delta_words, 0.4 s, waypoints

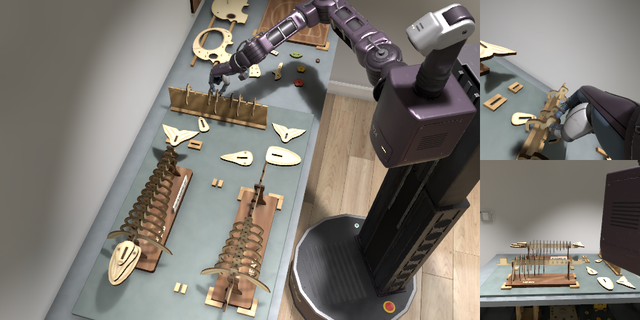R -72 1137 1103, -14 98 -14, -95 -9 31, 5, tips 13 27 104, 13 51 105, 5 37 62, -8 34 55, -18 32 50. Base. Camera 1289, 0 81 58, 100 0 0

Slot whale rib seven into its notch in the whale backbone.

R left 1 down 4 close 5t500507500i501492500m500500500r500500500l500500500 B500500500
